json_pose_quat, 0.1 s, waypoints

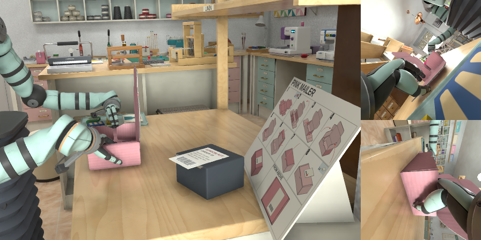R 443 -107 805, 65 17 -74, 2 97 24, 6, tips 14 32 103, 18 49 104, 4 51 105. L 432 235 803, 15 -70 -70, 0 71 -71, 22, tips 13 -22 105, 18 -56 105, 4 -56 105. Base. Camera 458 -1001 1142, 17 95 -26, 98 -18 -3
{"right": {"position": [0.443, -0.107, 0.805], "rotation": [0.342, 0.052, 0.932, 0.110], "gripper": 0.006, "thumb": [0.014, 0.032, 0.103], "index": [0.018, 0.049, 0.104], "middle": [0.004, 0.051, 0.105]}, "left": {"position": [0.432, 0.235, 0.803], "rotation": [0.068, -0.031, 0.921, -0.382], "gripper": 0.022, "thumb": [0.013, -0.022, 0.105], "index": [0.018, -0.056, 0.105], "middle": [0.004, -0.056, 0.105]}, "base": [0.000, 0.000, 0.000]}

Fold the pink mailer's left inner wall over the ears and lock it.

{"right": {"position": [0.443, -0.107, 0.803], "rotation": [0.355, 0.052, 0.927, 0.108], "gripper": 0.000, "thumb": [0.013, 0.044, 0.099], "index": [0.018, 0.044, 0.102], "middle": [0.004, 0.042, 0.101]}, "left": {"position": [0.434, 0.228, 0.802], "rotation": [0.065, -0.024, 0.922, -0.380], "middle": [0.003, -0.056, 0.105]}, "base": [-0.001, 0.000, 0.000]}
